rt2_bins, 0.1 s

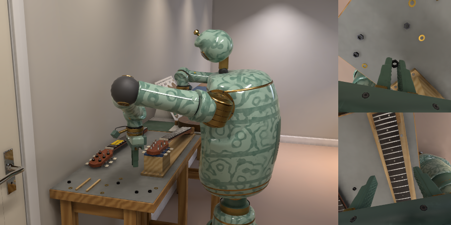R 340 -470 162, 0 0 -100, -100 1 0, 70. L 393 147 87, 1 0 -100, 54 -84 1, 12. Base. Camera -90 1447 606, 25 -94 -22, -97 -26 1

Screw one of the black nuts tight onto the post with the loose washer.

0 128 128 128 128 128 128 94 123 115 144 128 127 130 255 128 128 128
